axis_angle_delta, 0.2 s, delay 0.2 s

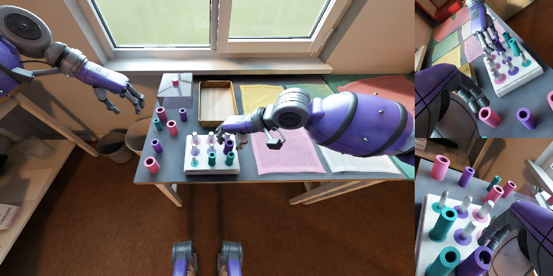R 439 -78 90, -2 3 -100, 49 87 2, 45, tips 15 17 125, 23 77 126, 6 76 125, -10 41 64. L 500 249 192, 0 0 -100, -10 100 0, 49, tips 15 -15 124, 23 -79 125, 6 -79 125, -10 -40 66. Base. Head 0 55. Camera 182 0 494, 57 0 -82, 0 -100 0

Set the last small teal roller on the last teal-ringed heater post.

right position: 0.0 0.0 0.7; gripper: 4.5; thumb: 0.0 0.0 0.0; index: 0.0 0.0 0.0; middle: 0.0 0.0 0.0; ring: 0.0 0.0 0.1
left position: 0.3 -0.2 -0.2; rotation: 0.00 0.00 1.00 1.0; gripper: 4.4; thumb: 0.0 -0.3 0.0; index: 0.0 0.2 0.0; middle: 0.0 0.1 0.0; ring: 0.0 0.0 -0.1
base: 0.0 0.0 0.0
head: -0.2 0.0
